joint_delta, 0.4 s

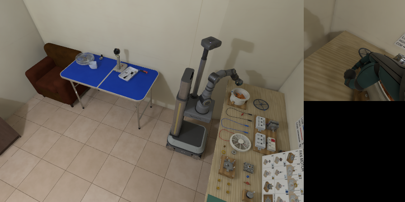R joints -34 -1 25 112 -41 45 98, 349 341 107, 6 32 -94, 99 -17 0, 15, tips 13 20 104, 13 59 105, 5 37 55. Torso joints 397. Base. Camera -9 -1300 1421, -24 61 -75, 93 37 0

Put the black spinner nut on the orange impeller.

R546371434539593558416485t501514497i502486497m500500499 B500500500
